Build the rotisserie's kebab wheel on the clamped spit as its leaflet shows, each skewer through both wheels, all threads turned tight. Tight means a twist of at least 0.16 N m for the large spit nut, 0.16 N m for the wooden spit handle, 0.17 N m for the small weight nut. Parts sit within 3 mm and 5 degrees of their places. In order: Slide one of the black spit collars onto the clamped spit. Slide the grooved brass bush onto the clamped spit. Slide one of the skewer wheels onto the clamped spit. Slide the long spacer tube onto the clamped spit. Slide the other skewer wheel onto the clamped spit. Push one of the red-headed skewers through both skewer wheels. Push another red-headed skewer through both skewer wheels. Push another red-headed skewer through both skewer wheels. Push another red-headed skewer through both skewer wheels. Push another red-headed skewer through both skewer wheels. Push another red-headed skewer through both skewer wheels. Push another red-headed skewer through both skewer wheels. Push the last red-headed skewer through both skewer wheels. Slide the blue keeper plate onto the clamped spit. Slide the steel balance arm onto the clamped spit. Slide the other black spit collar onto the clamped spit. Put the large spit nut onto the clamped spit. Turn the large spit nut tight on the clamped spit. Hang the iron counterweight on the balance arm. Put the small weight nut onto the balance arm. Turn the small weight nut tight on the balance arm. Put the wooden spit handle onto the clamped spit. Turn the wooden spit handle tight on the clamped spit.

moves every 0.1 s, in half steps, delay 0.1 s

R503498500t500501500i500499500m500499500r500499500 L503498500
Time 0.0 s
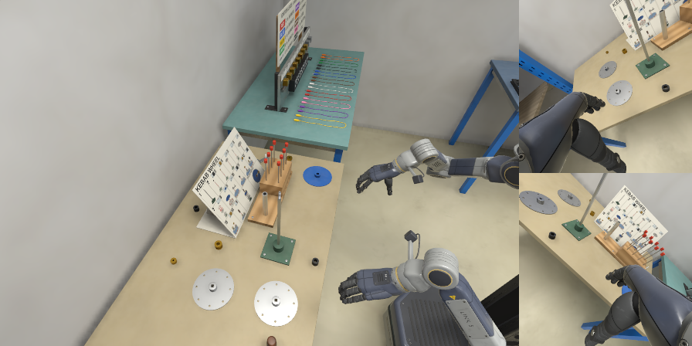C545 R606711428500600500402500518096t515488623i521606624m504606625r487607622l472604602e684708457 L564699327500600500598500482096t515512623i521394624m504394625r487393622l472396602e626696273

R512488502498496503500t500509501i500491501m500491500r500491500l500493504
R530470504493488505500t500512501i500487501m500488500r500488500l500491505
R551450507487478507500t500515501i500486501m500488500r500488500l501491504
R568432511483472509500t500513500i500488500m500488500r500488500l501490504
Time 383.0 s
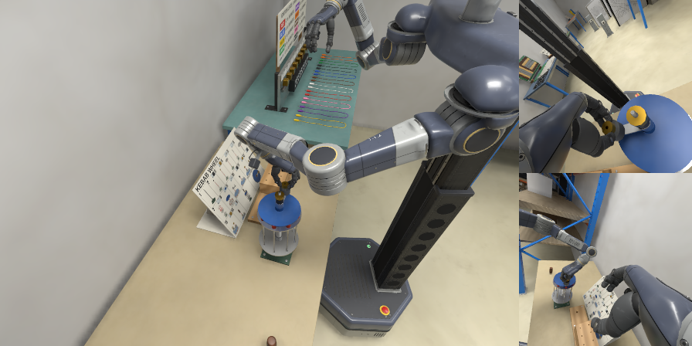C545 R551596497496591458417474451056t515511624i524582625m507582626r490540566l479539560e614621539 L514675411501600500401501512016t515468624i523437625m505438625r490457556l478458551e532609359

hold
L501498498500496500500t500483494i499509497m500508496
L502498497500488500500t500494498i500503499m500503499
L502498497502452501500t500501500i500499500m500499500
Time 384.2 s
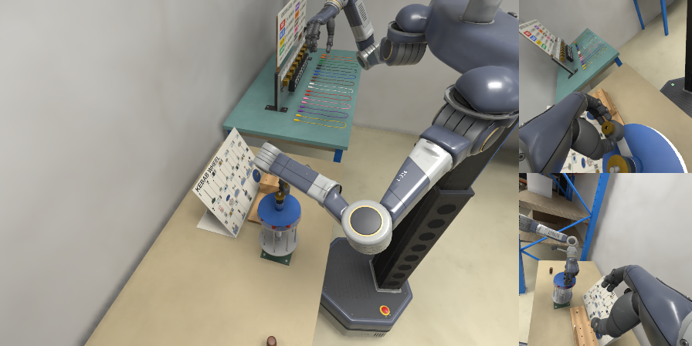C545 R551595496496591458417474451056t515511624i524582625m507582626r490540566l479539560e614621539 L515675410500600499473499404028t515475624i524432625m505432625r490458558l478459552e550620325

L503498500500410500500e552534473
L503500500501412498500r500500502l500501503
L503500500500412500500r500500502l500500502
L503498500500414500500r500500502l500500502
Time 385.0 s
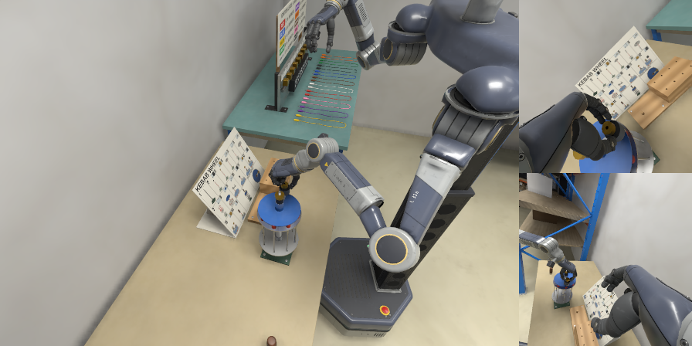C545 R551595496497591458417474451056t515511624i524582625m507582626r490540566l479539560e614621539 L515675411500600501595500468030t515475624i524431625m506430625r490459565l479461559e567644333

L504502498498416499500
L505502497497462500500
L504502495
hold
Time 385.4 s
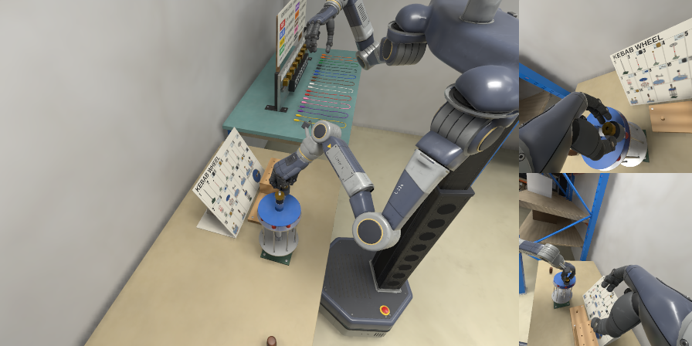C545 R551596497497591458417474451056t515511624i524582625m507582626r490540566l479539560e614621539 L515675411500600501599500517030t515475624i524431625m506430625r490460566l479461559e565648343

hold
hold
Lt500497500i500504500m500504500
hold
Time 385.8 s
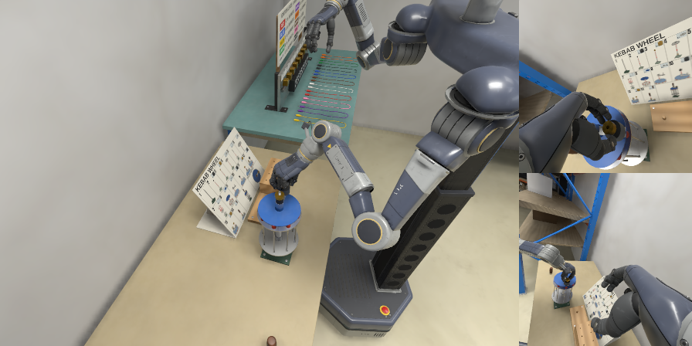C545 R551595496496591458417474451056t515511624i524582625m507582626r490540566l479539560e614621539 L515675410500600501599500517030t515475624i524431625m506430625r490460566l479461559e565648343

Li500504500m500504500
Lt500497500i500504500m500504500
Li500504500m500504500
Lt500497500i500499500
Lt500494499i499504499m500503499
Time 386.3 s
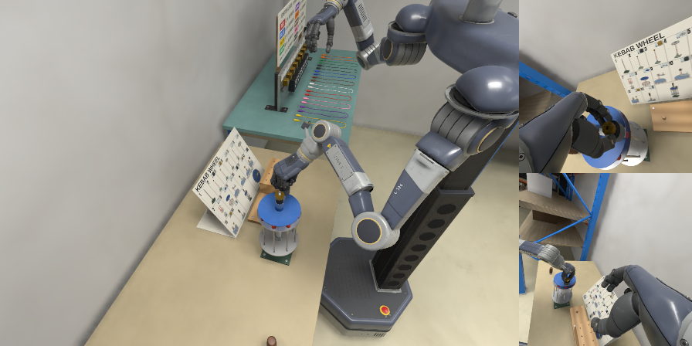C545 R551595497497591458417474451056t515511624i524582625m507582626r490540566l479539560e614621539 L515675411500600500599500517021t515472624i524436626m506436625r490460566l479461559e565648343

Lt502479493i498511496m499510495r500500498l500500498
Lt503474490i498515495m499513494r500500497l501500497
hold
L502498497500510500500i498514496m500513495r500500497l501499497
L501498498500552500500r500500497e512486450
